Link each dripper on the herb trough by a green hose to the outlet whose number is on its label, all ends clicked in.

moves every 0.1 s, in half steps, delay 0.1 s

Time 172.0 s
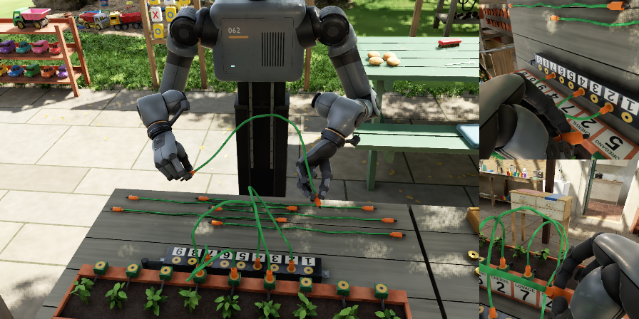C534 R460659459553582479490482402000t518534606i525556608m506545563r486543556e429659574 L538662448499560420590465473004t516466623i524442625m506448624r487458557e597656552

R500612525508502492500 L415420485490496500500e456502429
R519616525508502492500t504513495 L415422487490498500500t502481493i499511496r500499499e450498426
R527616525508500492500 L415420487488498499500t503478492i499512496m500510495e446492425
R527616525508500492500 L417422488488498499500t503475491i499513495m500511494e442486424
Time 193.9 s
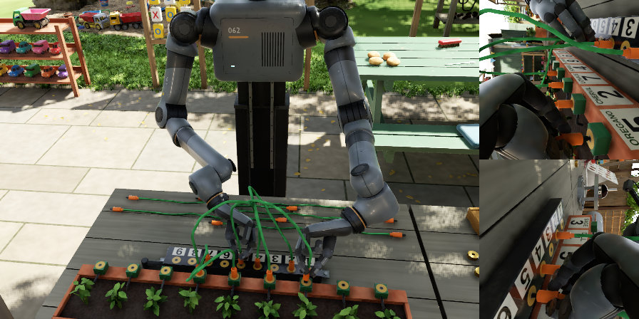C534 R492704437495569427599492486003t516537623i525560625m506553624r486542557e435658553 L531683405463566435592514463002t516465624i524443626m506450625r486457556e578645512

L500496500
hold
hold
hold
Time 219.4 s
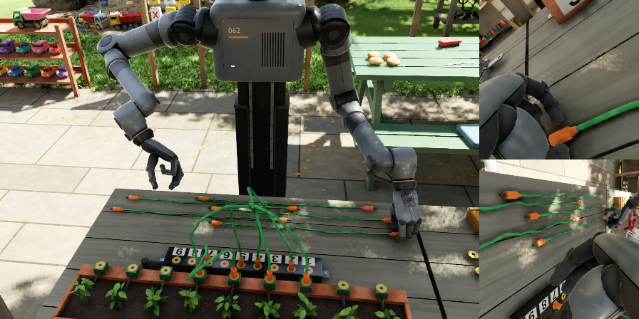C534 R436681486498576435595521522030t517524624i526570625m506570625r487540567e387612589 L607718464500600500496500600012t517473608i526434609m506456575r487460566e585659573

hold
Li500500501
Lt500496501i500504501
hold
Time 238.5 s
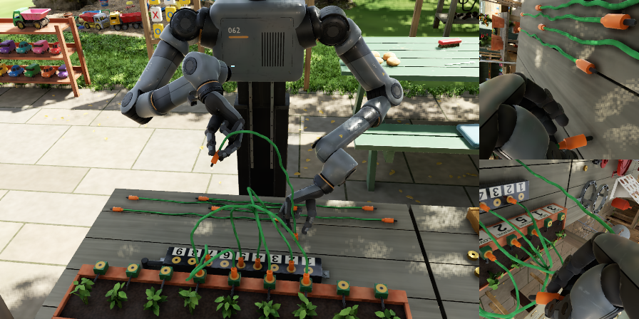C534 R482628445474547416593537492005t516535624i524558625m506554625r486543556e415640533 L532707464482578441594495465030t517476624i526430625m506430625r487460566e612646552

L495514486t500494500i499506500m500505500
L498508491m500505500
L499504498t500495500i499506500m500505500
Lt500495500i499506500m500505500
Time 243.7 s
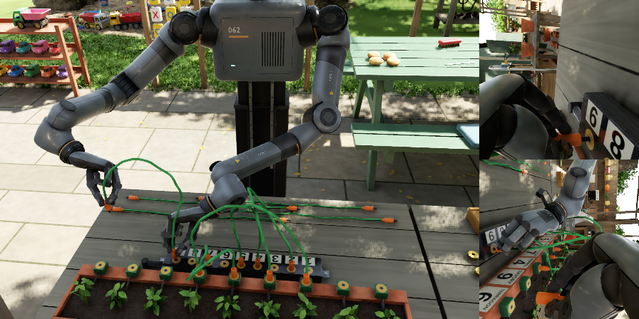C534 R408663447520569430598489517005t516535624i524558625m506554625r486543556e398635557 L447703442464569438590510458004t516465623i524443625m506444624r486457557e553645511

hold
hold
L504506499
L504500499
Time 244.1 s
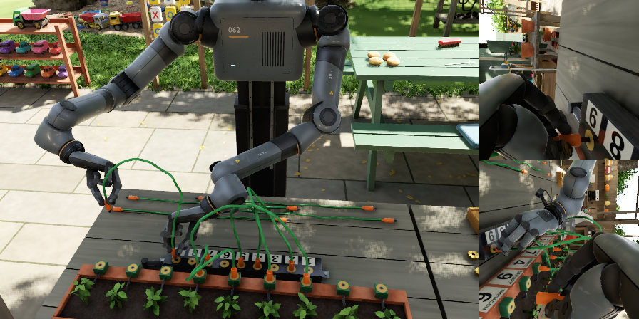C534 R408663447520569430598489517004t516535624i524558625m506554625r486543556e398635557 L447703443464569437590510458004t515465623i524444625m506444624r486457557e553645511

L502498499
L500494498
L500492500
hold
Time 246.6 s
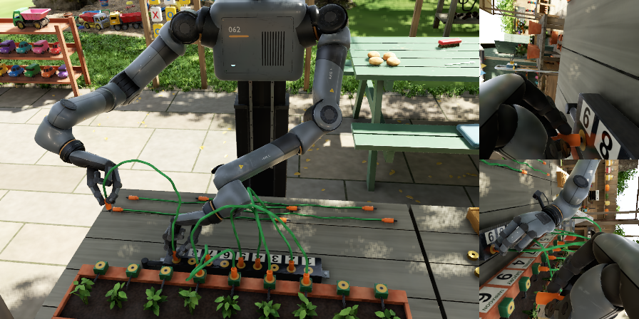C534 R408663448520569430598489517004t516535624i524558625m506554625r486543556e398635557 L448706442460571441589515458003t514463623i524444625m506444625r486457557e553642508

L512540486
L512540486
L509530490
L506516493
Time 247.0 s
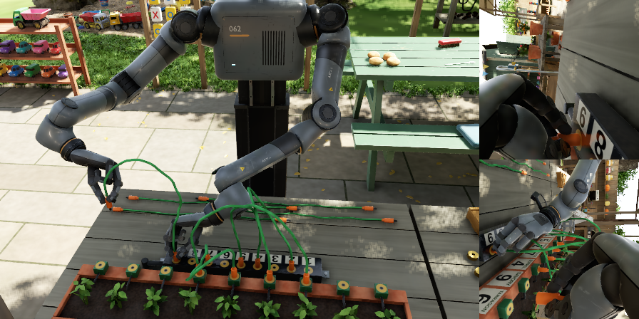C534 R409662448520569430598489517004t516535624i524558625m506554625r486543556e398635557 L448706442459570441589516458003t514463623i524444625m506444624r486457557e552642508

L503504497
L502496500
hold
L500500500
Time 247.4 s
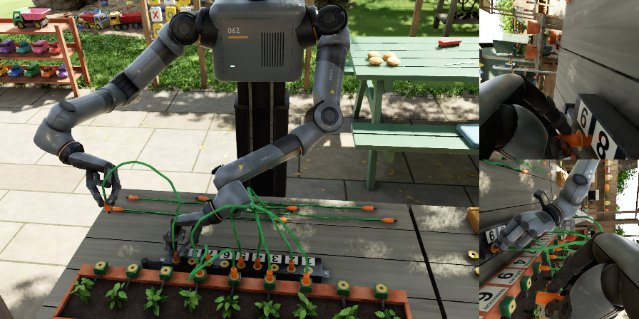C534 R408663447520569431598489517004t516535624i524558625m506554625r486543556e398635557 L448706442461572442590515458003t514464623i524444625m506444625r486457557e554643508

hold
hold
hold
hold
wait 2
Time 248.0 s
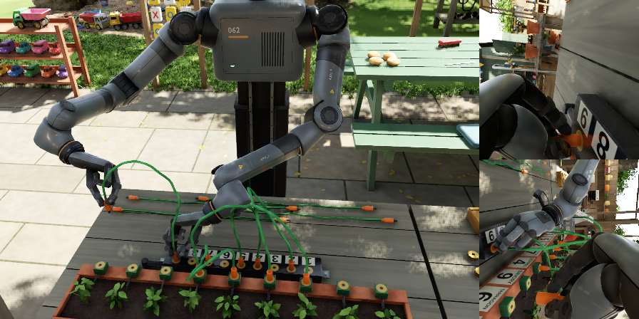C534 R408663447520569430598489517004t516535624i524558625m506554625r486543556e398635557 L448706442461572442590515459003t514464623i524444625m506444625r486457557e554643508

Lt508461479i498523489m500519488
Lt505479491i499509495m500507494r500501504
Lt503502499i501493499m500493499r500502508
L503500503t502510501i501488500m500488500r500500507
L505496512t502513501i501489500m500488501r500500507
L509490523m500492501r500501506
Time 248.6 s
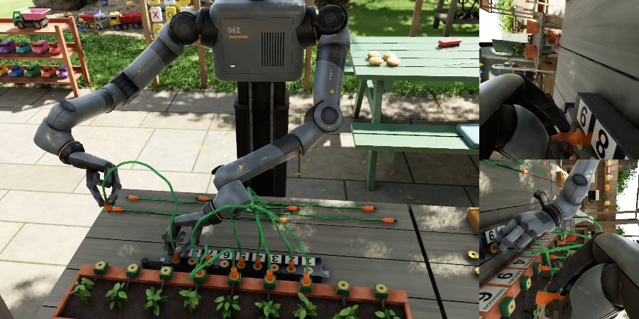C534 R408663447520569431598489517004t516535624i524558625m506554625r486543556e398635557 L448706442462572442590515459012t516466622i525438624m506438624r487459563e554643508

L518478537t500504500i500498500m500498500r500501503
R505500497 L528470554m500501500r500501500
R521504489 L542460564t500499500i500501500
R540510479502500500500 L554452565r500500499
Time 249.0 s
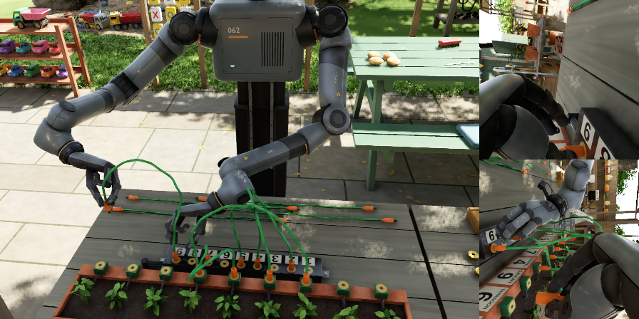C534 R408663447520569430598489517004t516535624i524558625m506554625r486543556e398635557 L451702450462572442590514458028t517476623i525431625m506431625r487460568e563648514

R562516464 L575456554
R582522450 L594464538
R599528440500500500500t503522492i499487495m500490495 L611474519500500500500
R604532437t503524491i499486495m500488494 L620480505
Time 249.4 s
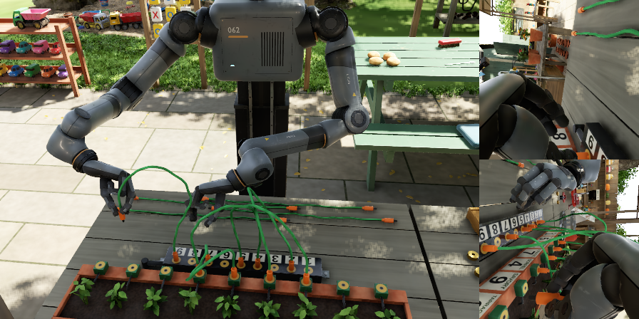C534 R421667440520570431598489517004t516535624i524558625m506554625r486543556e402638551 L466692462462572442590514459027t517475623i525432625m506432625r487460567e581652524

R593534439t504527489i499484494m500487493 L626484498
R576536442t504528489 L626484498
R552538449500500498500m500487493 L615484500e597434516
R529536458 L601484498
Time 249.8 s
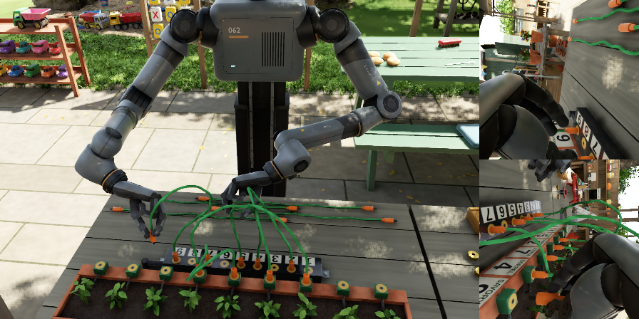C534 R441674427521570431598489518004t516535624i524557625m506554625r486543556e411641540 L493688463462572442590514459027t517475623i525432625m506432625r487460567e605642527

R512530470 L575490498
R505520481 L548494497
R500510492t504525490i499485494m500488494 L523496499
Rt503520492i499487495m500490495
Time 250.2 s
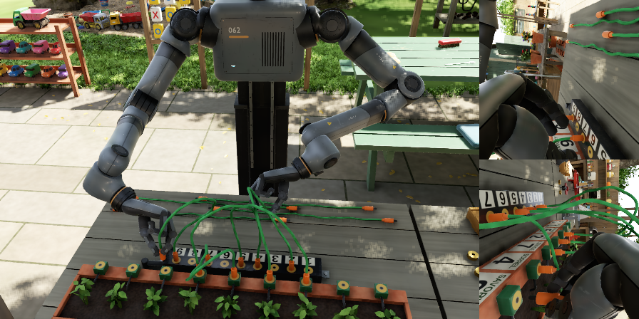C534 R445680419521570432598488518004t516535624i524558625m506554625r486543556e416640532 L509686463462572442590515459027t517475623i525432625m506432625r487460567e618631530

L500500500
hold
Rt503521493
hold
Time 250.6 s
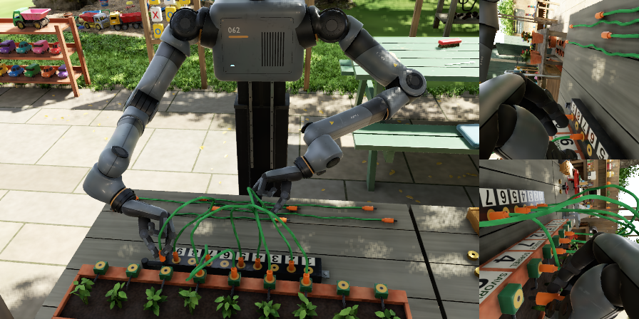C534 R445681419521570432598488518004t516535624i524557625m506554625r486543556e417640532 L510686463462572442590515459027t517475623i525432625m506432625r487460567e619630529

R503504497
R506510493
R506514491
R506516491
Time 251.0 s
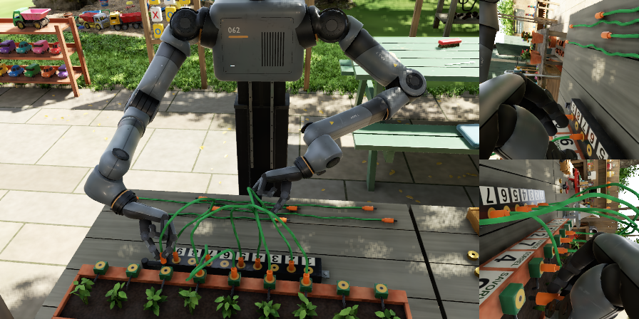C534 R446682418521570432598488518004t516534624i524557625m506554625r486543556e417640531 L510686463462572442590515459027t517475623i525432625m506432625r487460567e619630529

R506514493
R502510499
R500508500
R500508502
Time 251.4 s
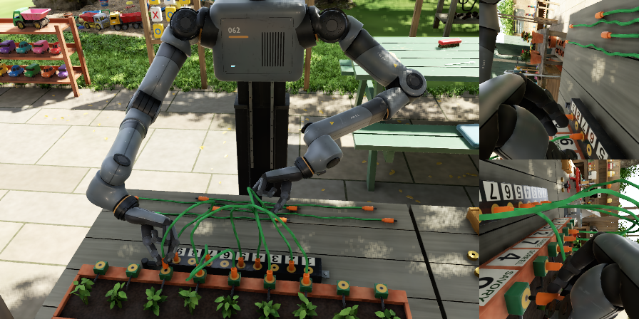C534 R446685417521570432598488518004t516534624i524557625m506554625r486543556e419640530 L510686463462572442590515459027t517475623i525432625m506432625r487460567e619630529

R500508500
R500510502
R500510500
Rt504524491i499487495m500489494
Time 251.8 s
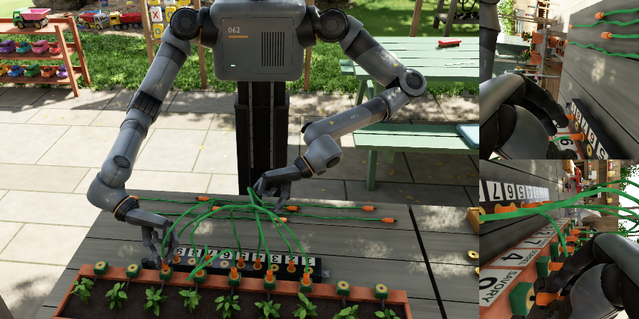C534 R446686417521570431598488518004t515534624i524557625m506554625r486543556e419640530 L510686463462572442590515459027t517475623i525432625m506432625r487460567e619630529

Rt504526490i499485495m500488494
Rt505528488i499484494m500486493
hold
hold
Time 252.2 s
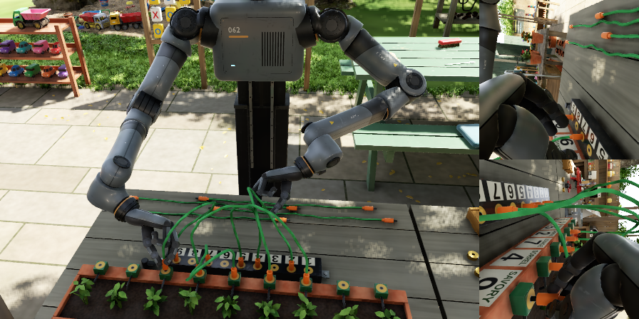C534 R446686417521570431598488518004t515535624i524557626m506554625r486543556e419640529 L510686463462572442590515459027t517475623i525432625m506432625r487460567e619630529

hold
hold
R497514497502500499500t506533485i498481492m500484491
R495524495505500495500t508543476i498475488m500478487
R493528494t508544475i498474487m500478486
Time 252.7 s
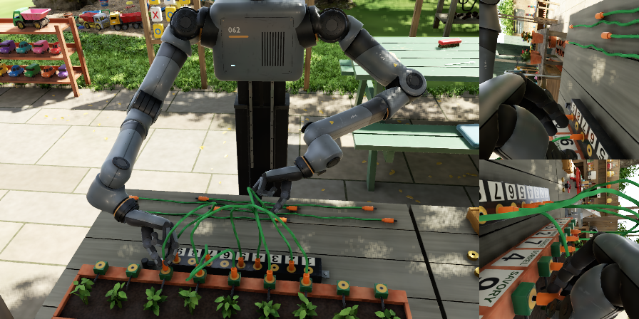C534 R446687417522570432598487518003t515535624i524557626m506554625r486543556e420640529 L510686463462572442590515459027t517475623i525432625m506432625r487460567e619630529

R491534496t509544474
R487540493
R483546492
R484544488
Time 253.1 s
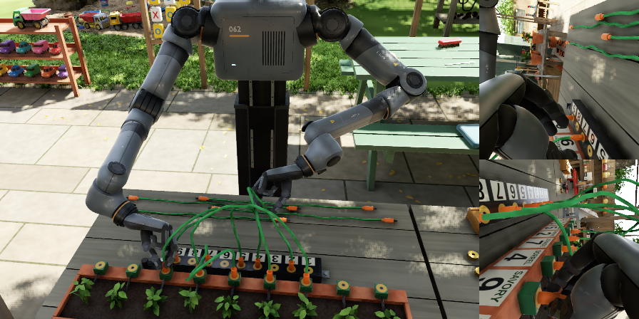C534 R446688417524570432597485518002t514537623i524558626m506554625r486543556e421639526 L511685464462572442590514459027t517475623i525432625m506432625r487460567e619630530

hold
R492532492 L497506489
R497518495
R500506498
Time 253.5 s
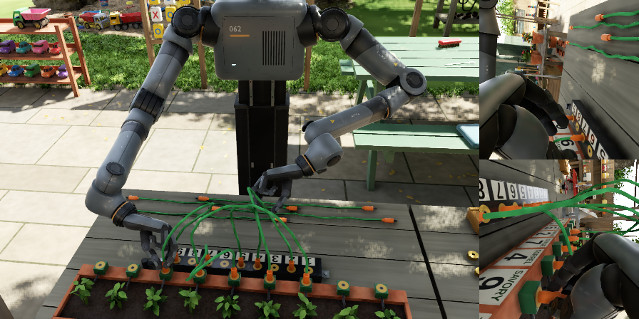C534 R445688417524570432597485518002t514537623i524558626m506554625r486543556e422638525 L511686464462572442590515459027t517475623i525432625m506432625r487460567e619630530

R504498501
R504500501
R504502499
hold
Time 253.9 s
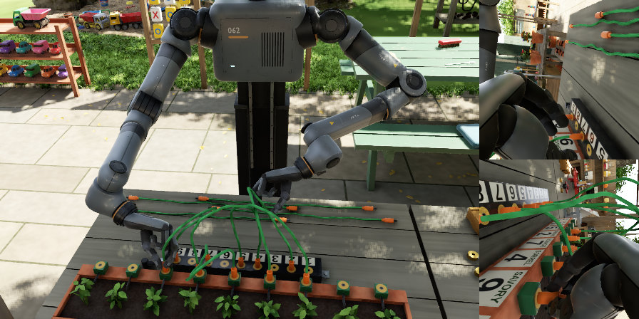C534 R446688417523571433597485517002t514537623i524558626m506554625r486543556e420640528 L510686463462572442590515459027t517475623i525432625m506432625r487460567e619630529

R502502499
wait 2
Rt508539479i498476489m500480488r500500501
Rt505521491i499489494m500493494r500498504
Rt503497499i500504498m500508498r500497509
Rt502489501i501510500m500514500r500499507
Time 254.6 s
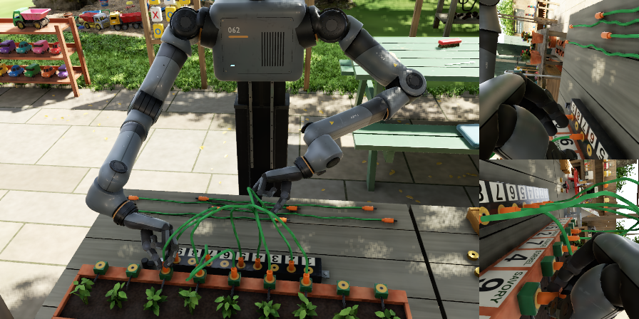C534 R446688417522571433597485517003t515537623i524558626m506554625r487542558e421640528 L510686463462572442590514459027t517475623i525432625m506432625r487460567e619630529

Rt502487501i501510500m500514501r500500507
Rt501489501r500500505
R500500500t500496500i500502500m500502500r500500505
Rt499500500r500500503
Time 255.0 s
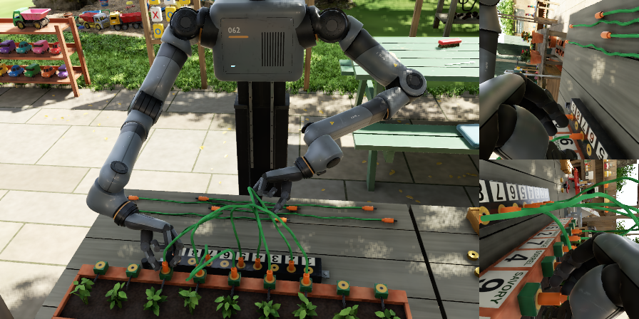C534 R446689417522571433597485517027t517525624i525569625m506569625r487541567e421640528 L510686463462572442590515459027t517475623i525432625m506432625r487460567e619630530

Rt500501500i500499500
Rt500501500
R501498504r500500499
R499496512
R494490525
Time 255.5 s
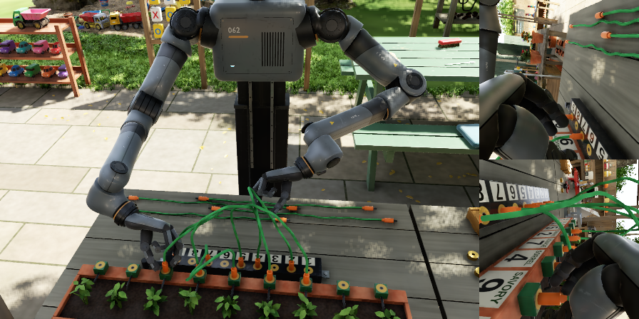C534 R446688417523571433597485517027t517525623i525568625m506569625r487540569e421640528 L510686463462572442590515459027t517475623i525432625m506432625r487460567e619630530

R490482541r500500498
R487474561
R487468579
R483462593
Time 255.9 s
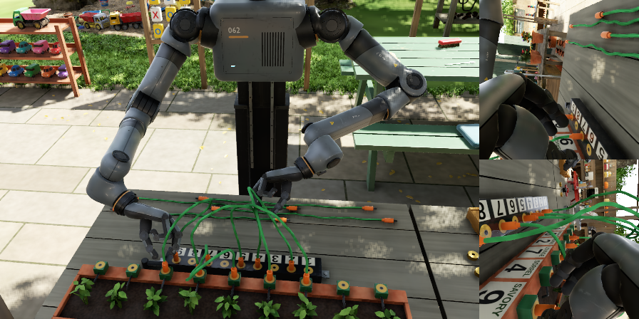C534 R445685426522571433597485517027t517525623i525568625m506569625r487540567e416643538 L510686463462572442590515459027t517475623i525432625m506432625r487460567e619630529

R481458600
R481458600
R485462595e467492591
R487470577
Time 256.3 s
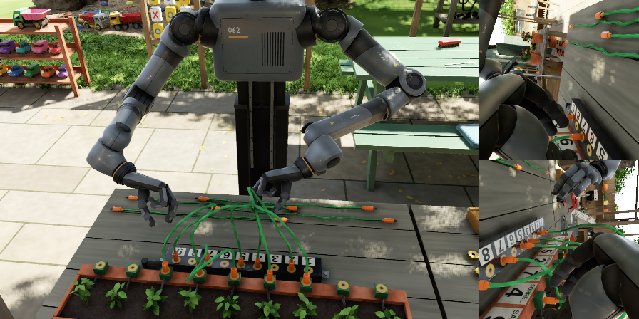C534 R441676446522571433597485517027t517525623i525568625m506569625r487540567e408645559 L510686463462572442590515459027t517475623i525432625m506432625r487460567e619630529

R491480553
R493488527
R498496510
hold
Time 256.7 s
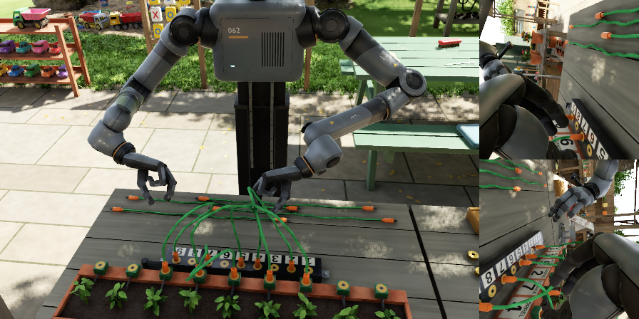C534 R439671459522571433597485517027t517525623i525568625m506569625r487540567e404644571 L510686463462572442590515459027t517475623i525432625m506432625r487460567e619630529

hold
hold
Rt500499500i500502500m500499500
Rt500491502i501511502m500492496
Rt500478502i502524502m500479478
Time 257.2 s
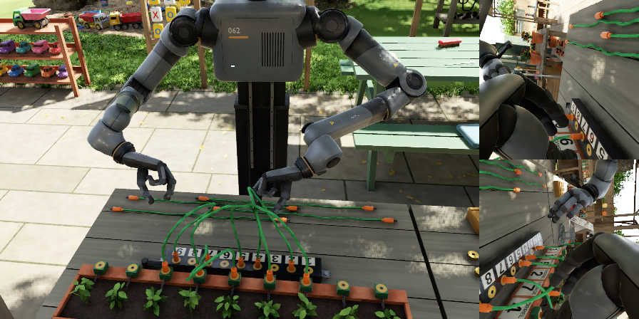C534 R439671459523571433597485517027t517525623i525569625m506568625r487540567e404643571 L510686463462572442590515459027t517475623i525432625m506432625r487460567e619630530

Rt500468499i503530499m500478462
Rt500471497i502525497m500488461
Rm500496473
Rm500499489
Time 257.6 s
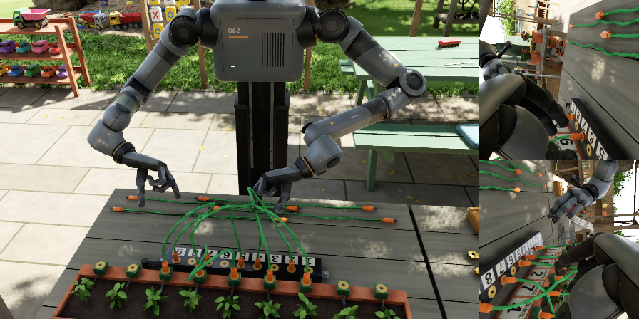C534 R439671459523571433597485517061t517495624i528600625m506545588r487540567e404644571 L510686463462572442590515459027t517475623i525432625m506432625r487460567e619630530

Rm500499495
hold
R489506510505510497500t500505501i499490501 L510498502499500498500t500502500i500498500m500498500
R470516530510528492500t500510502i498485501 L526496504498502493500
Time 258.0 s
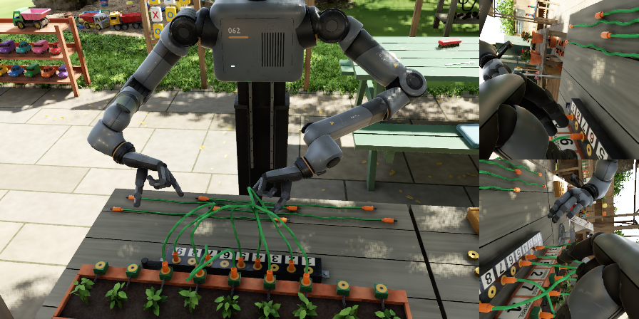C534 R439671459523571433597485517071t517487622i529605624m506544575r487540567e404644571 L510686463462572442590515459027t517475623i525432625m506432625r487460567e619630530

R454524546516544485500t500512501i499486498 L539494508498502491500
R446526553518554484500t500512498i499488491 L547492511498502491500
R441528554521556482500t500511493i499488485 L549492510499502489500
R441530554521556482500t500513486i499489487 L550492508499504489500
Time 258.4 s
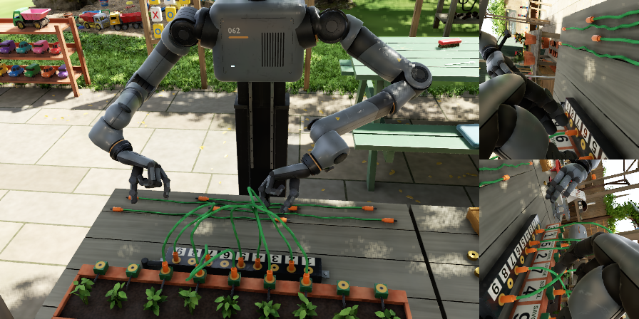C534 R429676467510576436596476487048t517500623i527586622m506544575r487540567e407644586 L518685465465573441590509457030t517477623i526430625m506430625r487460567e623625531

R440532553521558482500t500512486i499490493 L550494508499504489500
R440532553523558483500t500511491i499490498 L550494508497502489500
R440532553523556483500t500510496i499495499 L551494509497502489500
R440530553521556482500t500508499i499495500 L550494508499502489500
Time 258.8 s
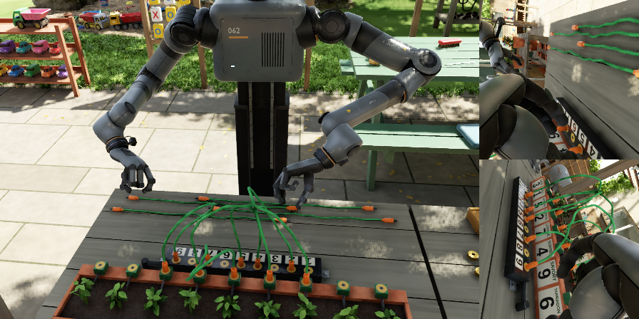C534 R416683479496586449578470445025t517516609i526572609m506544575r487540567e413643601 L528683466470575441590501455030t517477623i526430625m506430625r487460567e629615534

R438530551521558482500t500503500i499496500e552510540 L550494508499502489500
R440532551521558482500t500501500e557516528 L549494510499502489500
R438532551523558483500t500501500e553518519 L550494508499502489500
R438532553523558483500t500503500e551520509 L550492508499504489500
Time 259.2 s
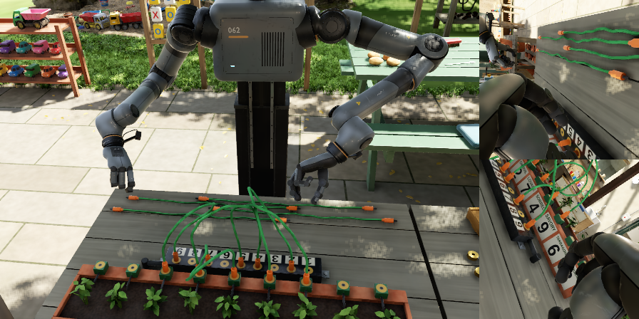C534 R402690491490593466543473414016t517523608i526566609m506544575r487540567e423644610 L539682468475576440589493454030t517477623i526430625m506430625r487460567e633606537

R440532553523558483500t500501499i500499499e549524500 L550492508497504489500
R442536552523558483500t501504498i500495498m500500498r500500498e547524493 L550494508497502489500
R453536548520554484500t500501500i500499500m500499500r500499500e545524486 L545494509498502491500
R466536545518550486500t501504499i500498499m500500499r500500499 L543494509498502491500
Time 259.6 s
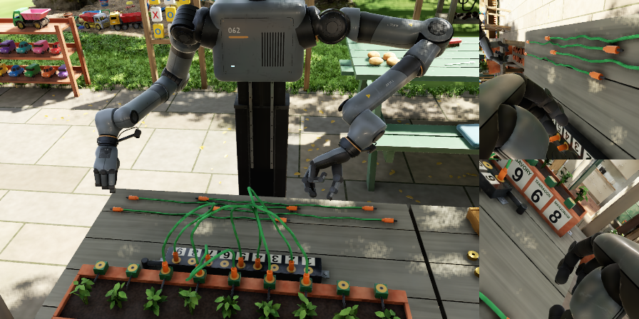C534 R389697503492599486500486401012t517525607i526564608m506544574r487540566e433649611 L550681470479576439587485452030t517477623i526430625m506430625r487460567e635595540

R481532536515540487500t500500501i500503501m500500501r500500501 L535496507500502492500
R494524523513528491500 L524498504499502494500
R499516512507516496500 L514498501
hold
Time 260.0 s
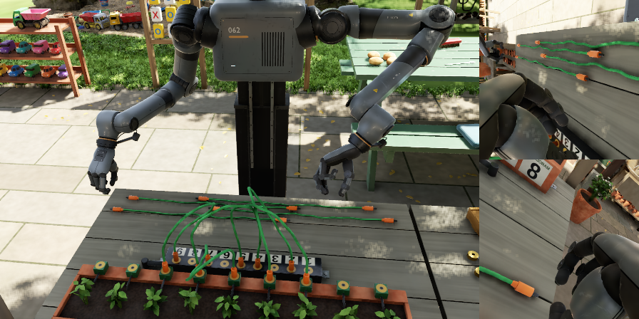C534 R385703511500600499470498405010t518527607i526565608m506544574r487540566e440653608 L558680472483577438585480451030t517477623i526430625m506430625r487460567e636588542

R500500500502502500500
hold
hold
R510522486
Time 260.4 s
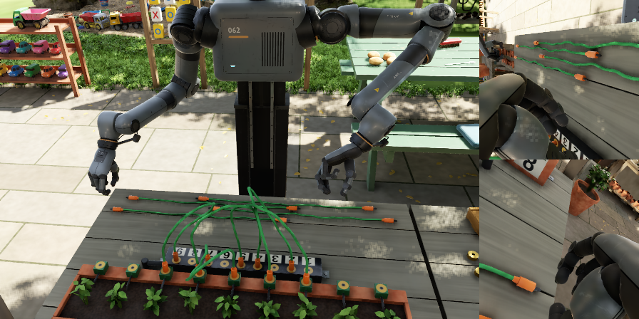C534 R385704511500600500467500406011t517527607i526566609m506544575r487540567e442653607 L559680472483577438585480451030t517477623i526430625m506430625r487460567e636587542

R520544470e500510482
R521556466500502500500e494508484
R517556471e498508481
R511550482e507510481
